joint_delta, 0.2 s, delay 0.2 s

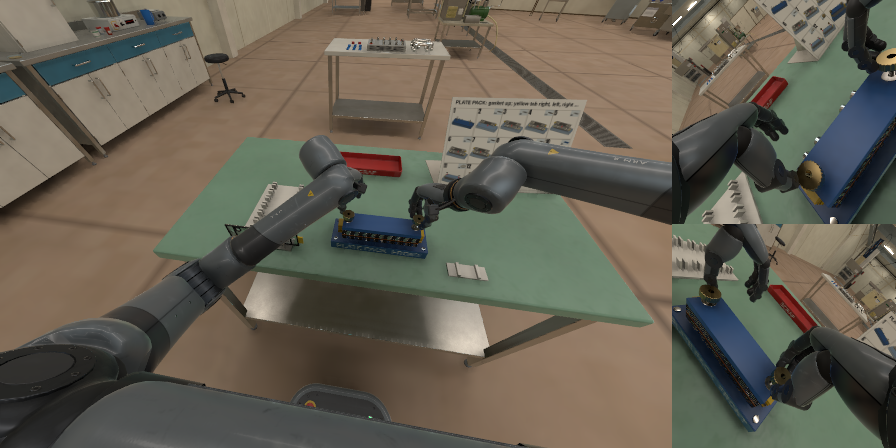R joints 81 80 -84 111 -107 44 -140, 550 -147 112, 3 1 -100, 94 34 3, 24, tips 17 25 123, 25 65 125, 6 65 124, -14 60 121. L joints 37 26 -35 109 26 -86 33, 596 41 103, 1 -1 -100, -94 35 -1, 61, tips 15 -10 123, 27 -87 125, 6 -88 125, -16 -88 121. Torso joints 641. Base. Camera 129 12 543, 65 9 -75, 14 -99 0

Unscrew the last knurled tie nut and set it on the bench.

R501499500500499502501485t502513497i499491498m500496499r500500500 L472500486558478473525508t501508500i500501500m500500500r500500500 B500500501
